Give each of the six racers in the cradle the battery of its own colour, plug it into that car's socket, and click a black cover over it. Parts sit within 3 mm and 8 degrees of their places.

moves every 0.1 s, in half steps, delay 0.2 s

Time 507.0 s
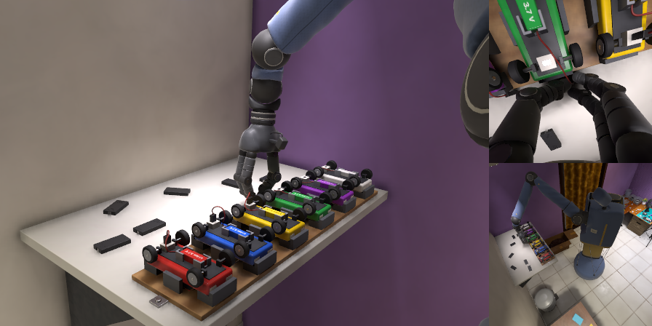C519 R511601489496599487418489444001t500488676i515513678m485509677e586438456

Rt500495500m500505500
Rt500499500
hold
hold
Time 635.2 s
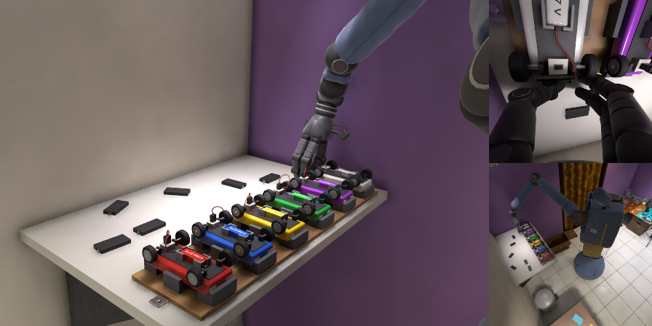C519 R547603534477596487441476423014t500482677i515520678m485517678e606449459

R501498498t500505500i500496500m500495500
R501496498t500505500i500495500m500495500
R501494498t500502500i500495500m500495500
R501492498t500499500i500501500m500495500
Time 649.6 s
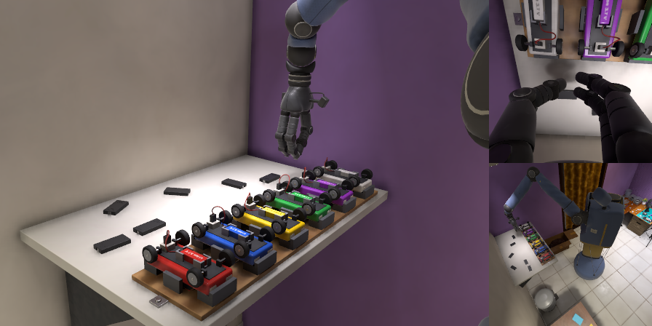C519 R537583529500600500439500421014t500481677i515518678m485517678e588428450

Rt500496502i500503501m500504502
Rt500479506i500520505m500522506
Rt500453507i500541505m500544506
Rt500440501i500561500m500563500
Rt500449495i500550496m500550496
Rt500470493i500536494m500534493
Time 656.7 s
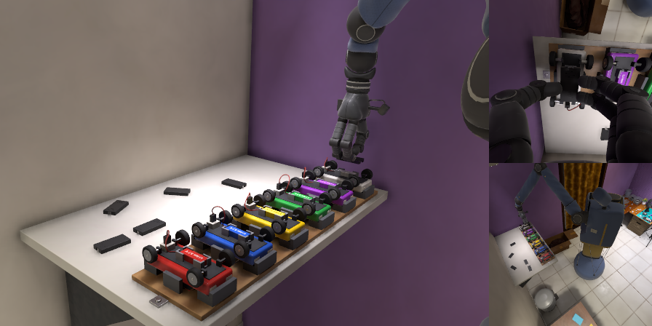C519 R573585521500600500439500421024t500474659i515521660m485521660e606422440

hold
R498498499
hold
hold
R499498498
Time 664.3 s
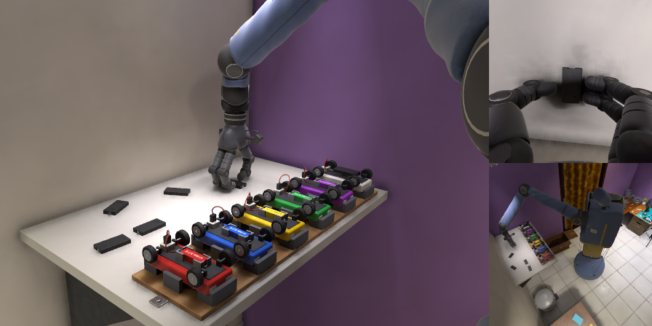C519 R495610530500600501446501416044t500466659i515532660m485532660e561454465

Rt500506500i500495500m500496501
hold
Rt500506500i500495500m500495500
Rt500504500i500495500m500495500
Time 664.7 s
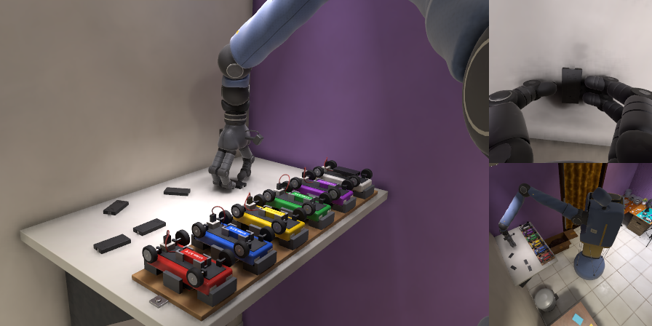C519 R496610530500600501446501416040t500468659i515530660m485531660e562454465

Ri500495500m500495500
Rt500502500i500495500m500495500
Rt500502500i500495500m500495500
Rt500498500i500495500m500495500
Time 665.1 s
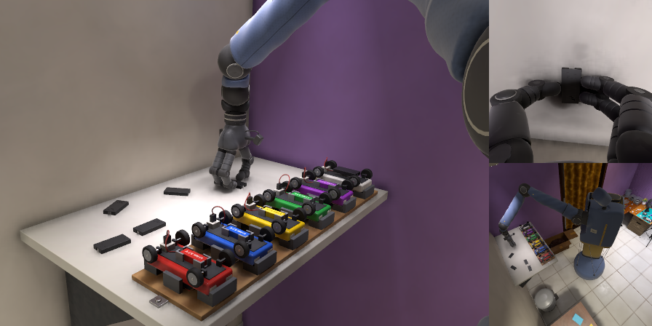C519 R496610530500600501446501416029t500473659i515524660m485525660e562454465

Rt500500499i500499499m500499499
Rt500502498i500499498m500499498
Rm500500499
Rt500505499i500497500m500498500
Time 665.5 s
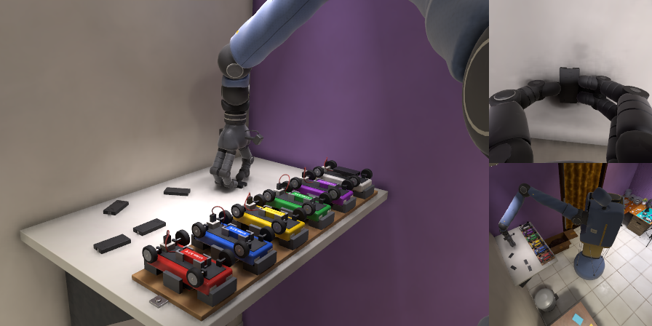C519 R496610530500600501446501416027t500472659i515522660m485522660e562454465

R501492496i500497500m500497500
R506472495
R511448493t500503499m500497499
R528422483t500504499i500496499m500496499e518450476
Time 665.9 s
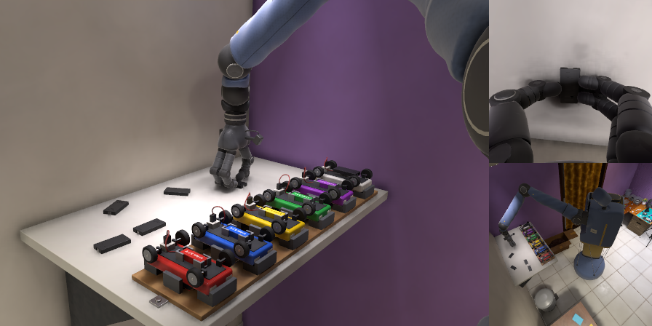C519 R496608530500600501446501416025t500474659i515522660m485522660e562453465

R548410473498502499500t500505498e533436468
R563408465i500495498e545432461
R570416461498504499500t500506497i500495498m500496498e552436459
R583434454498504499500e560444460
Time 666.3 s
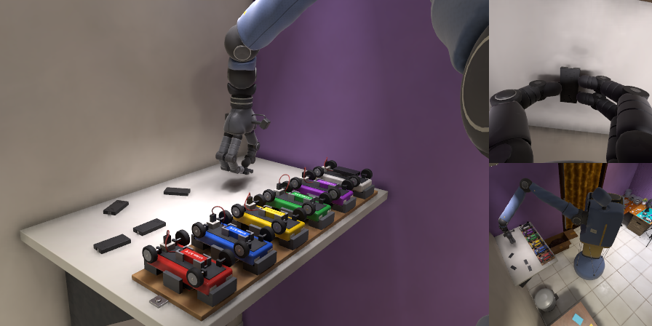C519 R503593526500600501445501416025t500474659i515521660m485521660e570437457

R595454449498504499500t500508497i500494498m500495498e566450462
R602476445498504499500e564462467
R605492444498504499500e564470469
R605500442498504499500
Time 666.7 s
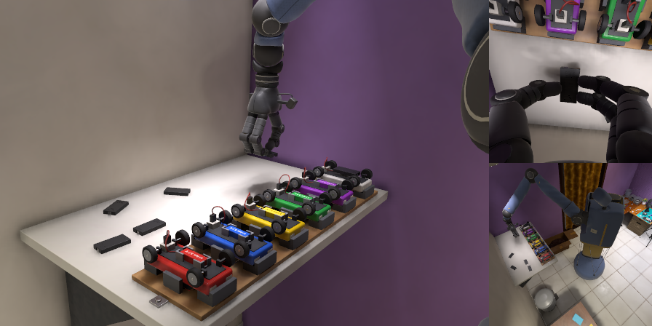C519 R521581516500600501443501418024t500474659i515521660m485521660e586424447

R605504442498504499500
R600508447500504500500
R587512453500504500500
R565514463
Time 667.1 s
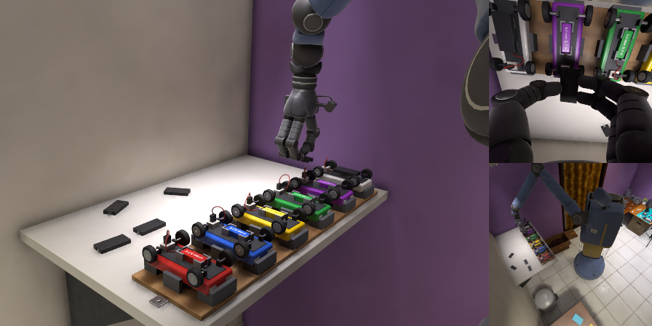C519 R543582504500600501441500419024t500474660i515521660m485521660e601418438

R543514475499502498500
R521508487
hold
R501498498
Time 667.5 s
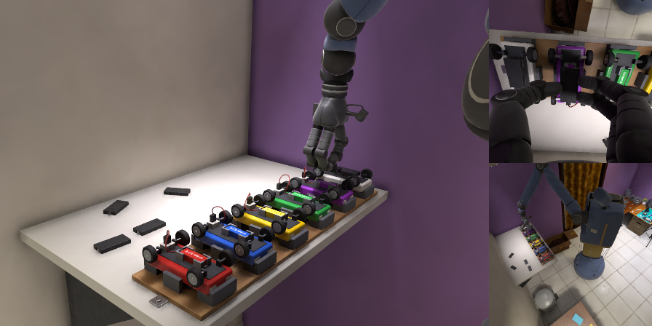C519 R555585498500600501440500420024t500474660i515521660m485521660e606417436

hold
hold
Rt500508495
R499496498
R497496497
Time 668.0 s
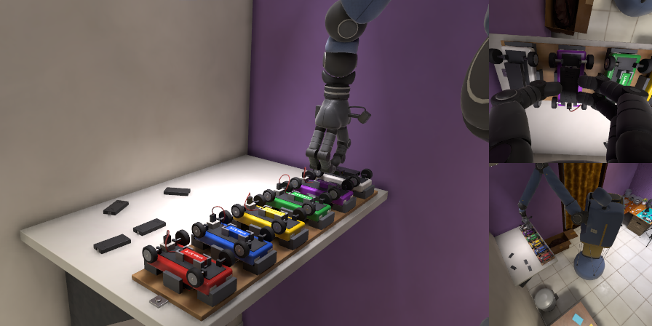C519 R556586498500600501440501420024t500474660i515521660m485521660e606417436

hold
hold
hold
R498512499
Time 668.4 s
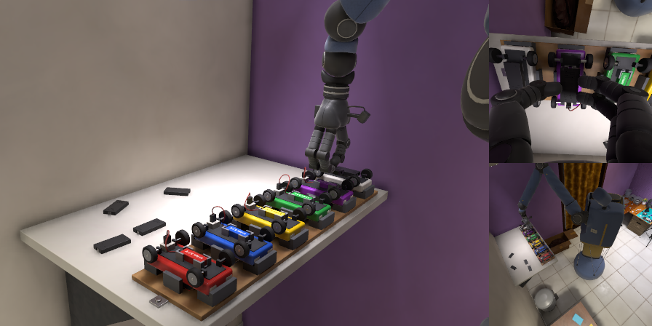C519 R555586498500600501440501420024t500474660i515521660m485521660e606417436

R495528503500498500500
R495532503
R497524503
R498514499
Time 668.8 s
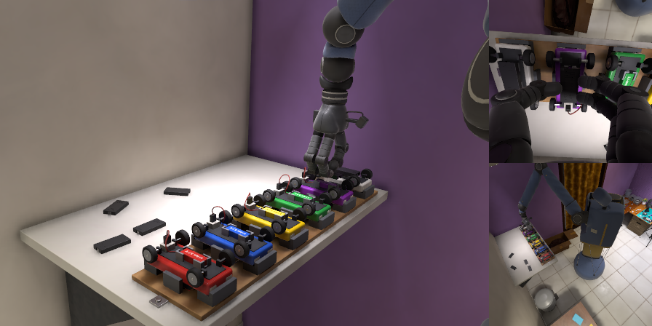C519 R555591498500600500440500420024t500474660i515521660m485521660e605421439

R499508498
R501504498
R501502498
hold
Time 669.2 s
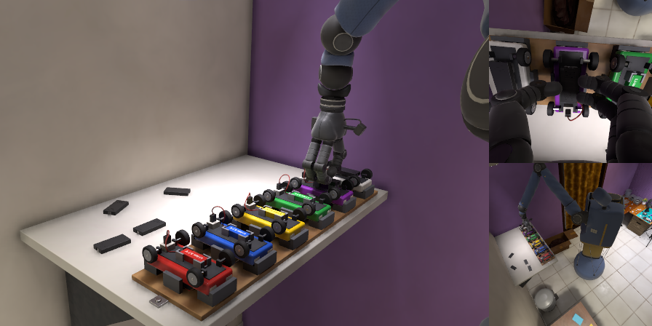C519 R554593498500600500440500420024t500474659i515521660m485521660e604422441

R501498498
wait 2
R501504498
R501510498
R501512498
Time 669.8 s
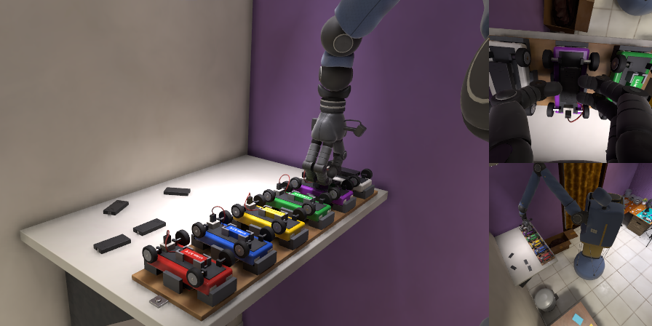C519 R554594498500600500440501420024t500474659i515521660m485521660e604423442

R501514498
R501518498
R501518498t500507498m500494498
R501518498
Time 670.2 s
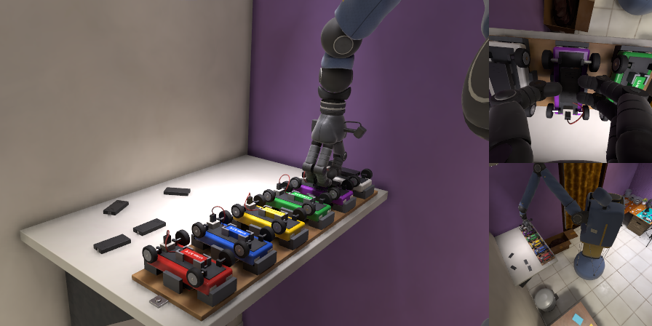C519 R554595498500600501440501420024t500474658i515521660m485521660e604424442

hold
R501508498
R499498498
R499498498
hold
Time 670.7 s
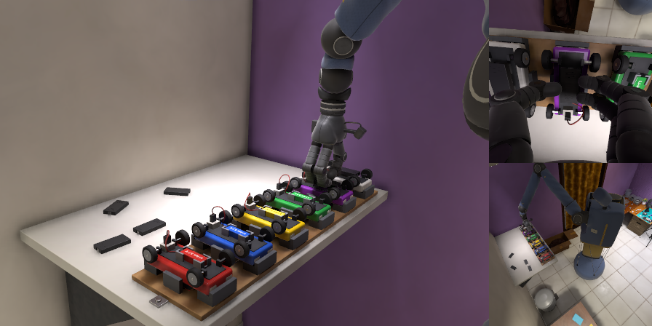C519 R554595498500600501440501420024t500474658i515521660m485521659e604424442

hold
R501496498t500504499i500497499m500497499
R501494498t500500499i500500499m500500499
Rt500498500i500502500m500502500
R499494498t500497500i500503500m500503500
R499492498t500495500i500507500m500506500
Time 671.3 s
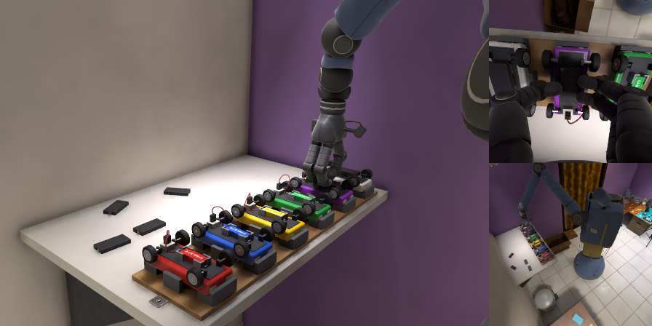C519 R554595498500600500440501420024t500474659i515521660m485521660e604423442

R501490498t500492500i500510500m500510500
R501478498t500494500
R496464499500498500500
R479454500500496500500
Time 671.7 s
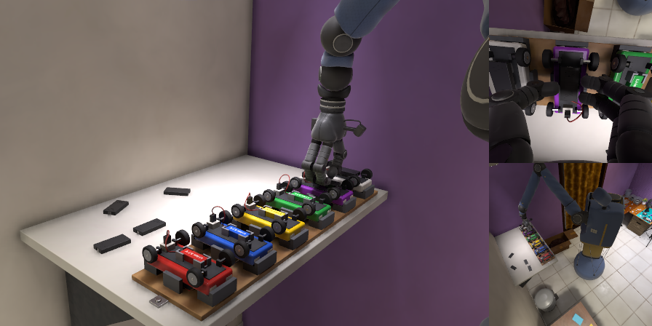C519 R554593498500600500440500420038t500468659i515529660m485529660e605422441

R458454502500494500500e471488498
R426472509500488500500e451502516
R402494514500484500500e437522535
R389508514500484500500
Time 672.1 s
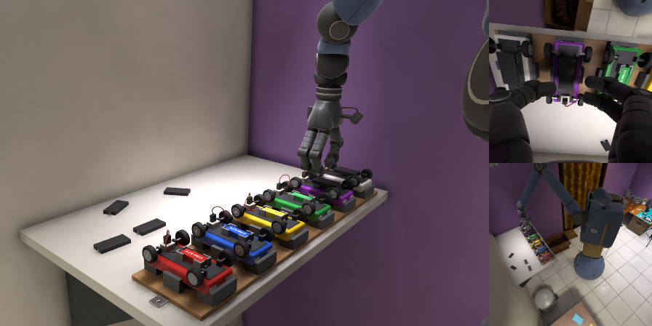C519 R545584500500600501445501417044t500466659i515532660m485532660e600418439

R389506514500484500500
R390504512500484500500
R392504513501484502500
R392504513501482502500
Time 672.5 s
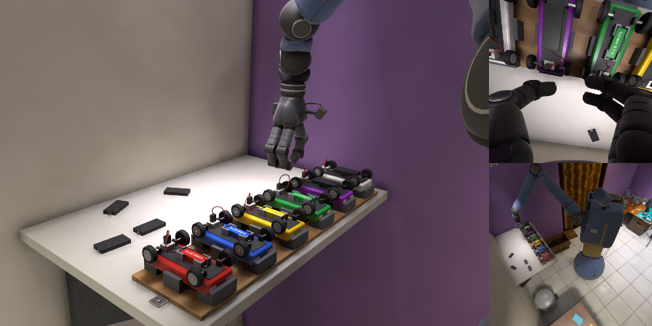C519 R522586503501600500455500411044t500466659i515532660m485532660e585424446

R392504513502482501500e421538532
R392506513500484500500e416540529
R392506513499484502500e418542527
R392506513501482502500
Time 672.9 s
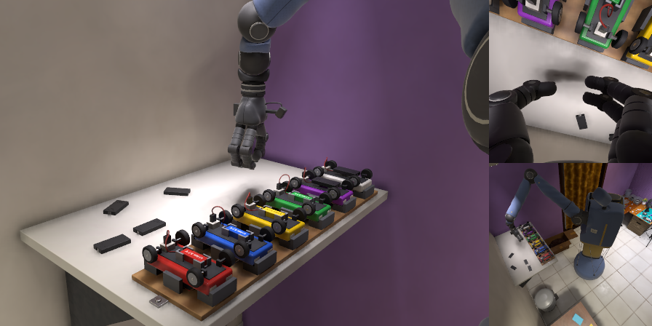C519 R498587506501600500466501406044t500466659i515532660m485532660e569430452

R392502513501482502500
R393504514502484501500
R393508514502484501500e420558522
R407522509501484502500e435570528
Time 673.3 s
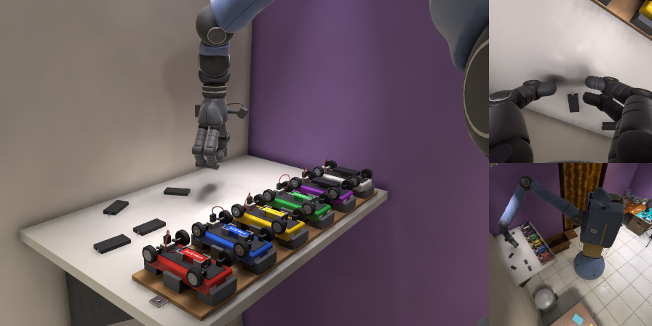C519 R477589509501600500477500403044t500466659i515532660m485532660e551438455

R426534509501484502500e442568524
R458540506501488502500e455554518
R485534502501494502500
R499516498501498502500
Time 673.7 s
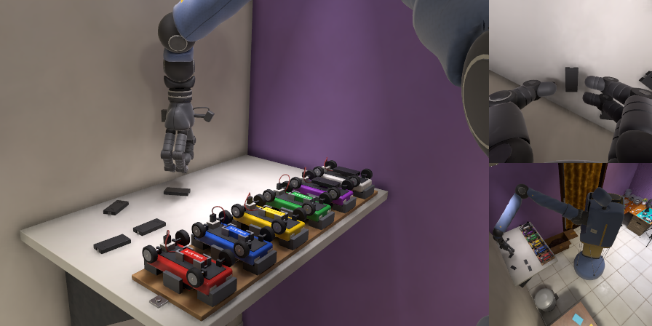C519 R459595512501600500489500401044t500466659i515532660m485532660e539449459

R503502497
hold
hold
hold
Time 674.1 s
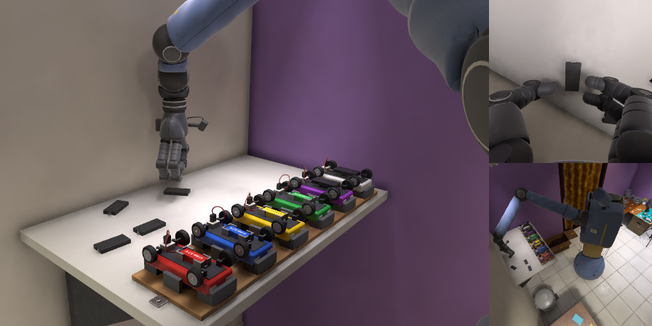C519 R458599512500600501490501400044t500466659i515532660m485532660e539450460

hold
R505496497
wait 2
R502496499
hold
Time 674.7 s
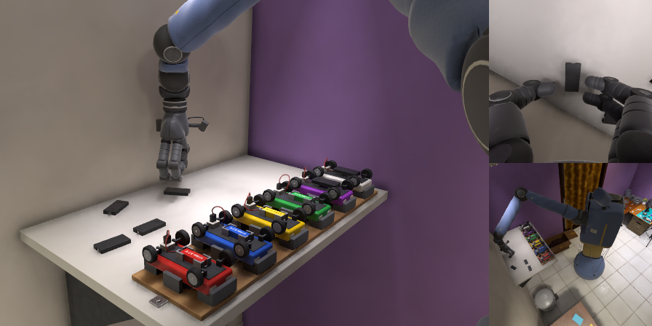C519 R458599512500600501490501401044t500466659i515532660m485532660e539450460

hold
R504518495
R502540492
R502550494
R501540496
R503520497
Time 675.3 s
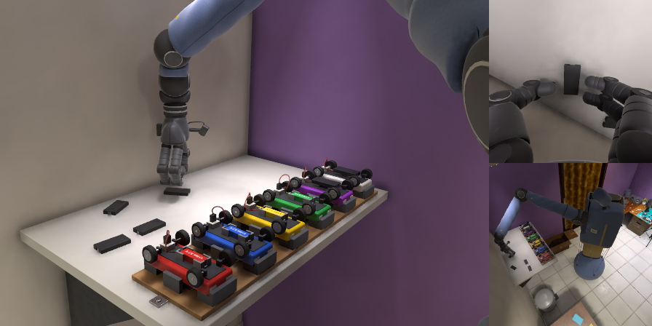C519 R458605511500600501490501401044t500466659i515532660m485532660e538455462

R503502497
hold
hold
hold
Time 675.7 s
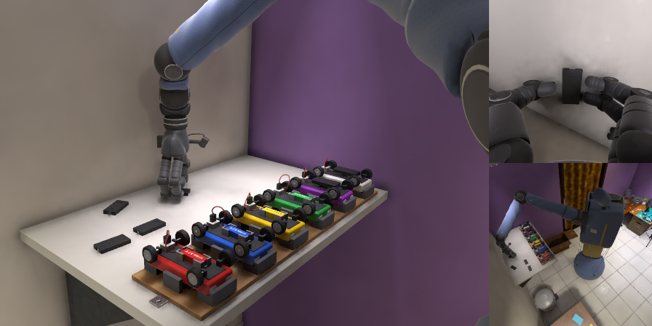C519 R458609511500600501490501401044t500466659i515532660m485532660e538457462

hold
Rt500503500i500495500m500495500
hold
Rt500507500i500495500
Ri500495500m500495500
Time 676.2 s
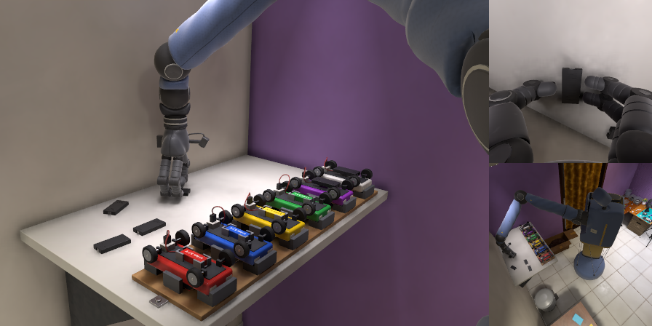C519 R458609511500600501490501401041t500467659i515530660m485530660e538457462

Ri500495500m500496500
Rt500503500i500495500m500496500
Ri500495500m500496500
Rt500503500i500495500m500496501
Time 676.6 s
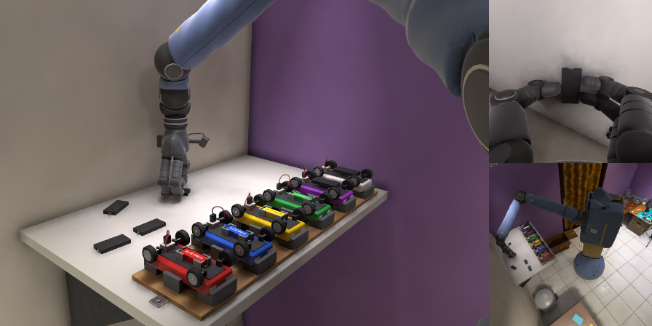C519 R458609511500600501490501401029t500473659i515524660m485525660e538457462

Rt500499499i500500499m500500501
Rt500501498i500499499m500499499
Rt500502498
Rt500504499i500497500m500497499
R503484497i500497499
R507462496
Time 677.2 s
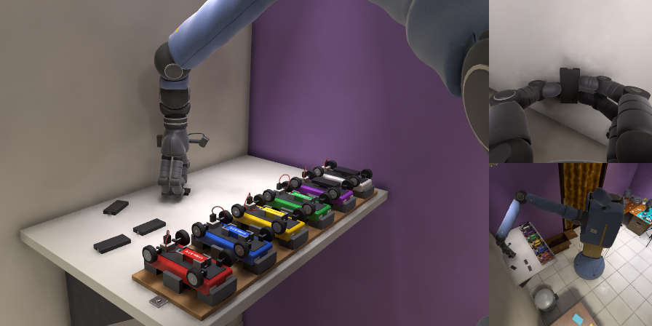C519 R458609511500600501490501401026t500474658i515522660m485523660e538457462

R518438489500504500500i500497499e510460482
R537420480500508500500t500503499i500496499m500497499e524440476
R552410472500510500500t500504499e547436477
R564410469500512500500t500505498i500495498e561440479
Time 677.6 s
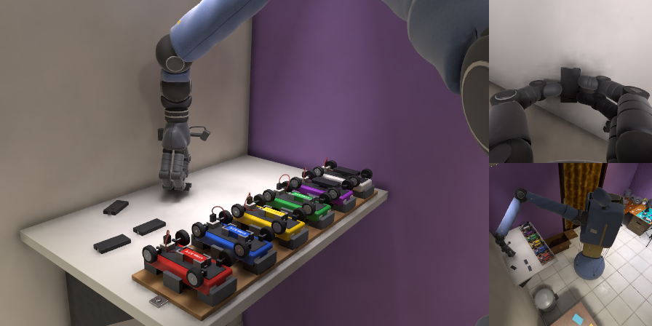C519 R461601510500600501488501401024t500474658i515521660m485522660e543447459

R575424466498516499500t500506498i500494498m500496499e567448481
R583440460498518499500m500495498
R593460455499518498500t500507497
R602480452499520498500
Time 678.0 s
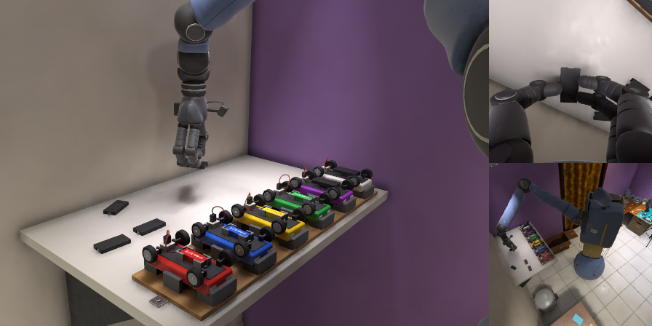C519 R477583502499600501476501403024t500475659i515521660m485521660e560433453

R605494450498522499500
R605498450498522499500e574480483
R605500450499522498500
R606500449499520498500
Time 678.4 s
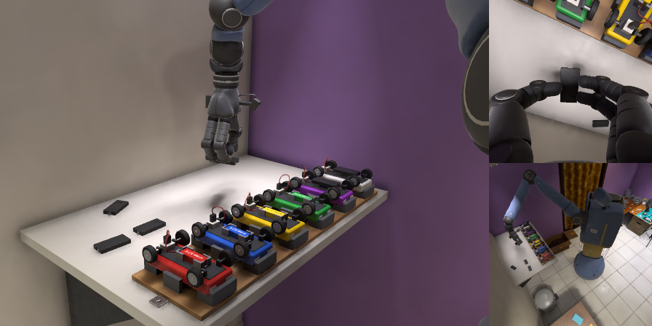C519 R499581492499600501462501408024t500474659i515521661m485521660e579426448

R606502449498520499500
R605502450498522499500
R597504454498520499500
R586510459501518498500e546490479
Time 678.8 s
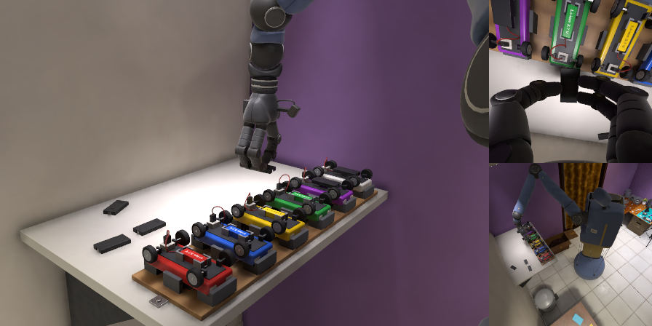C519 R521582482499600501448500415024t500474659i515521661m485521660e596421442

R571514465501514498500e531494487
R552512474499510498500
R532508485498506499500
hold
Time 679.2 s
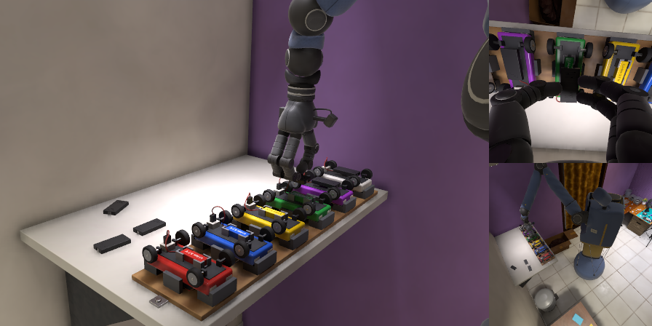C519 R536584475500600501439501421024t500474659i515521661m485521660e606418437

R503498497
hold
hold
hold
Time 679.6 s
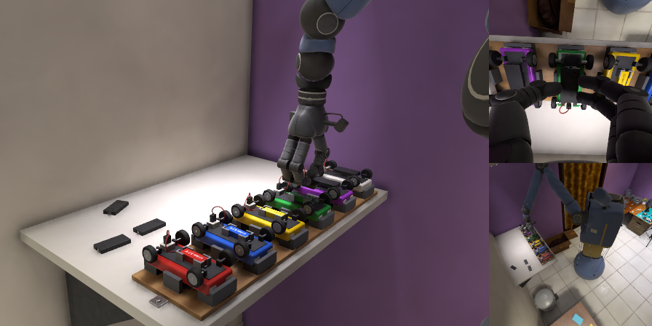C519 R538585474500600500438500421024t500474659i515521661m485521660e607418437

hold
R499498498
hold
hold
hold
